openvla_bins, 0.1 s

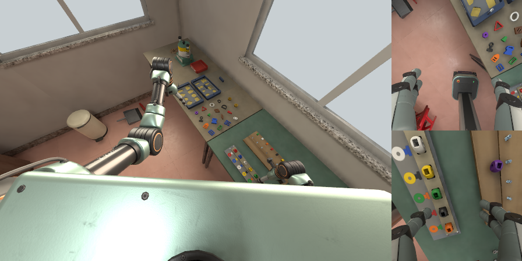R 413 268 752, 7 46 89, 94 -33 10, 90, tips 0 -57 146, 12 50 147, -12 50 147. L -137 -156 751, 0 47 88, 100 5 -2, 126, tips 0 75 145, 12 -74 147, -12 -74 147. Base. Camera 853, 0 -47 -88

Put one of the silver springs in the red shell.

128 117 134 127 131 134 146 128 130 128 128 126 125 128 126 126 128 128 128 128 128 128 255 128 128 128 128 128 128 128 128 128 128 128 128
